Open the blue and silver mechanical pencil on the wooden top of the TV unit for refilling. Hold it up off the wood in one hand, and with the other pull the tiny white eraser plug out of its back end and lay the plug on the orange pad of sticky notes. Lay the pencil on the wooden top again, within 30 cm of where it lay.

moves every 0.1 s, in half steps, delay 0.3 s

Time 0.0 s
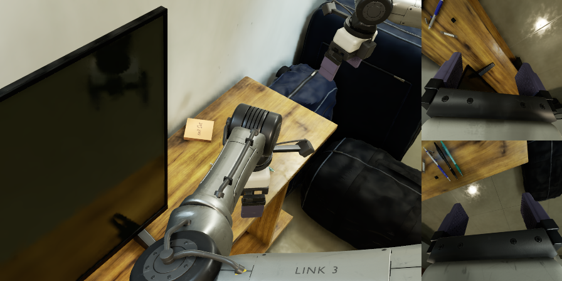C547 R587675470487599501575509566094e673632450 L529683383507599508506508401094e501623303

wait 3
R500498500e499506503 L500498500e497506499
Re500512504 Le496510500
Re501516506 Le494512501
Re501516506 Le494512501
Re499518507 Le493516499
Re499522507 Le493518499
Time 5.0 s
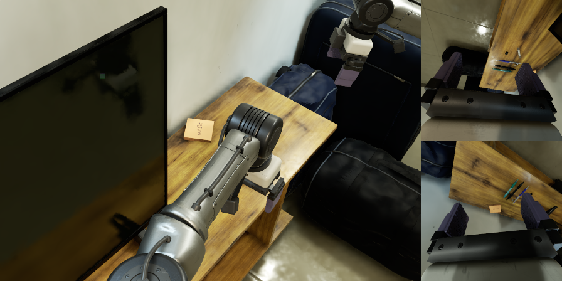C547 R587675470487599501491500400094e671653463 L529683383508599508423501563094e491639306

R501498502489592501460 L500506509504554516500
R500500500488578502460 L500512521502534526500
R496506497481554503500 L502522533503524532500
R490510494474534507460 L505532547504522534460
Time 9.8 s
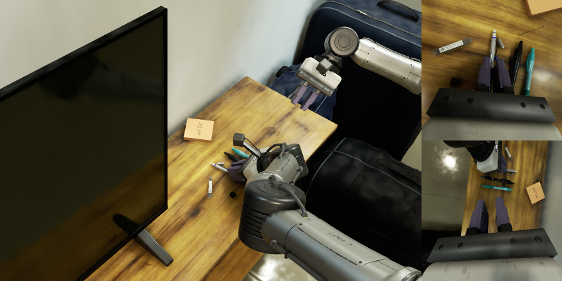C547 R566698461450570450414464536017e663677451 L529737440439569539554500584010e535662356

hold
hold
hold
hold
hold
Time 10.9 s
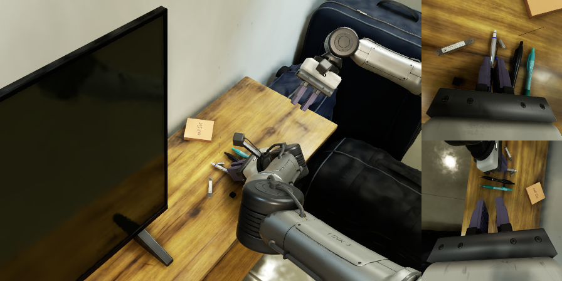C547 R566698461450570450414464536017e663677451 L529735439439569539554500584009e532660355

L506452499501534506500
L508470498501538506500
L508486498502540508500
L509496500502540508500
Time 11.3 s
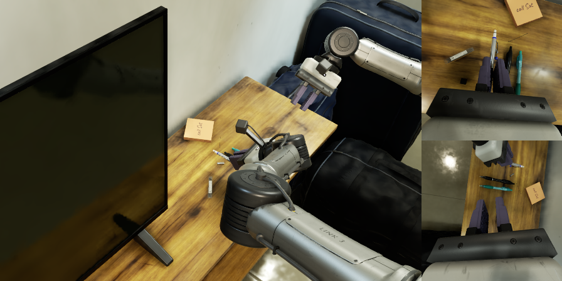C547 R566698461450570450414464536017e663677451 L530724439442567546563501578009e525653354

L508500498504538507500
L508500498503538505500
R497502499 L508500498501538506500
R494506497 L508498498502540508500
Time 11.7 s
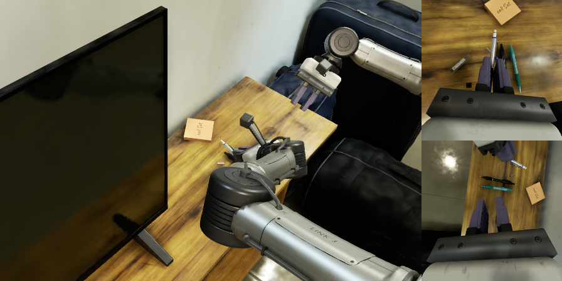C547 R566698461450570450414464536017e663677451 L532720439455563563584504555009e517648349

R488514490498502501500 L508498498502540508500
R481522485496504502500 L510500497502540508500
R477528483494504501500 L509500495501540506500
R477528483494504501500 L511500494501540506500
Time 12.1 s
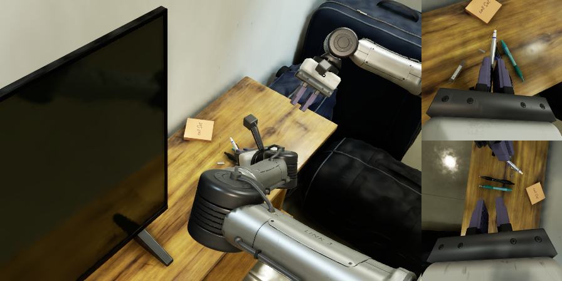C547 R565699461450570450414464536017e662678451 L534720438471560574595508530009e513645345

R475528482495504503500 L509498495502538508500
R475530482496504502500 L510500497504538507500
R475530482496504502500 L512500496503540505500
R477530483495504503500 L510500493501540506500
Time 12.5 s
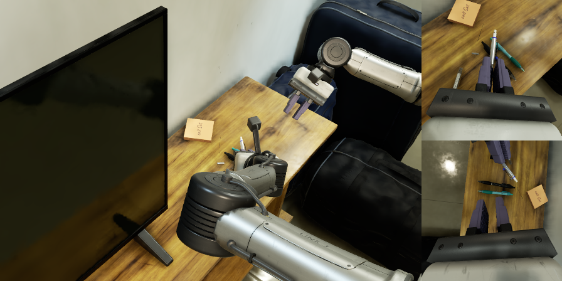C547 R561704457447568448415465540017e659682448 L536720438490559580599514502009e510643342

R475530482495504503500 L510498493502540508500
R475528482494504501500 L511500494502538508500
R477526483 L511500494501536506500
R482524487496504502500 L506500494503532505500
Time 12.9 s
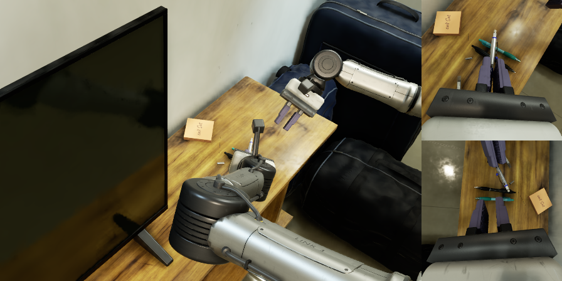C547 R556710454445565448417465543017e656685445 L538720437508557582596518478009e508643340

R486516491 L504500495502522504500
R493508495 L504500498501512502500
R497502499
hold
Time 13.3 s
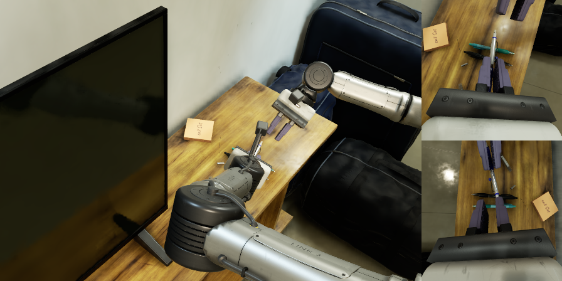C547 R551716450443563447419466547017e652688442 L540720435527557578585524453009e506645337

hold
hold
R498500496
R495500496
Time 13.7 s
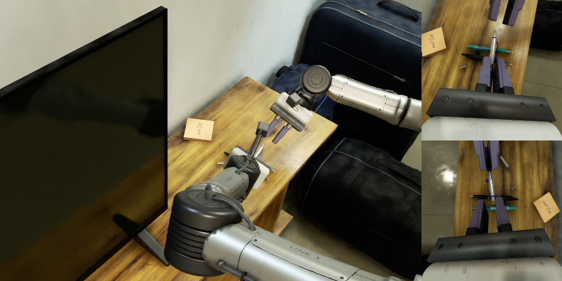C547 R550717450443563447419466547017e652689442 L540719435530557577583524450009e506645337

R494502492
R490502489498498501500
R488502486
R488502486
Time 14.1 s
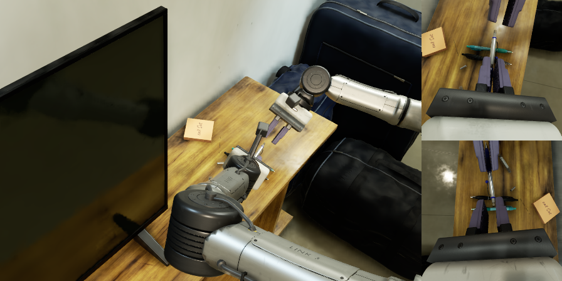C547 R550717449443562447419466547017e651689442 L540720435529557577583524450009e506645336

R491500491500498500500
R495500496
hold
hold
